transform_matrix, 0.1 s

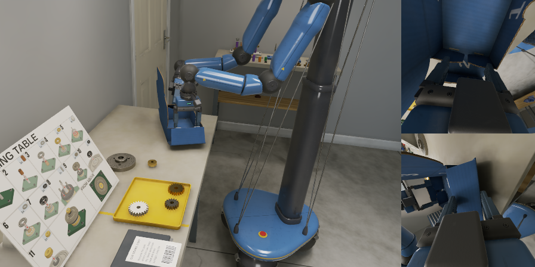R 546 -137 62, 20 74 -65, 5 -67 -74, 58. L 522 138 80, 0 0 -100, -100 -9 0, 84. Base. Camera 700 1349 666, -17 -87 -45, -98 16 6
right matrix: 0.979 0.055 0.196 0.546 -0.110 -0.667 0.737 -0.137 0.171 -0.743 -0.647 0.062; gripper: 0.058
left matrix: 0.093 -0.996 0.004 0.522 -0.996 -0.093 0.004 0.138 -0.003 -0.004 -1.000 0.080; gripper: 0.084
base: 0.000 0.000 0.000

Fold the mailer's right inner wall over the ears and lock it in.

right matrix: 0.978 0.059 0.200 0.547 -0.098 -0.718 0.689 -0.117 0.184 -0.693 -0.697 0.075; gripper: 0.044
left matrix: 0.095 -0.995 -0.001 0.521 -0.995 -0.095 0.000 0.138 0.000 0.001 -1.000 0.070; gripper: 0.085
